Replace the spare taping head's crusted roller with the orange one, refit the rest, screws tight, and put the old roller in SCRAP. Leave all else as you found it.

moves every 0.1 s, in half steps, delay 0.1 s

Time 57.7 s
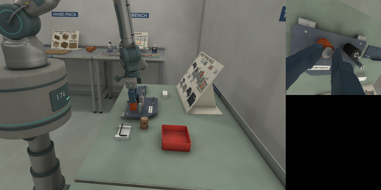C523 R487597478503594534509466594031e459445454

hold
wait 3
R498488499
R499472502
R501462517499508502496
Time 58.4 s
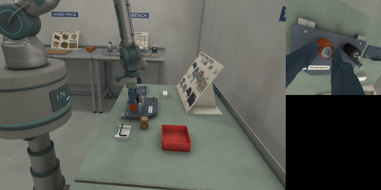C523 R487597478503594534509466594034e459445454

R507464543496522507500
R514474569494534513500
R519486587493542514500
R522494594491546513500
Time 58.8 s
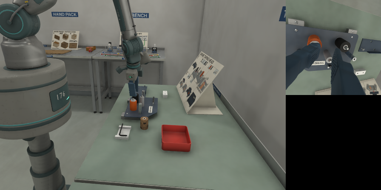C523 R489590486503595531524470592030e454440461

R522496594491550513500
R520494593491550513500
R520494593492550512500
R524494595491552511500
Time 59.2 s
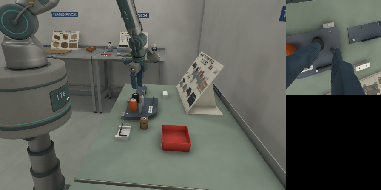C523 R494589506502597522557481580030e452442476

R523496599491554511500
R524496605489558509500
R526502606488562507500
R524514602488564507500
